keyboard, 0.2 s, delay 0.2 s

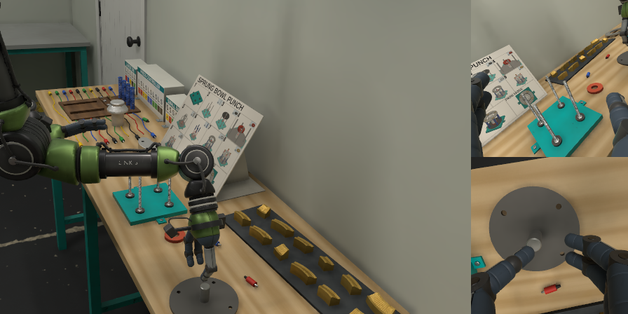R -18 699 859, -2 100 5, -44 -5 90, 34, tips 0 -26 145, 12 25 146, -12 25 146. L -334 586 1193, 100 6 -5, -8 49 -87, 126, tips 0 75 145, 12 -74 147, -12 -74 147. Base. Camera 783, 4 44 90, 100 -9 0

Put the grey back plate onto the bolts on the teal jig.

R> d4 f18 s3
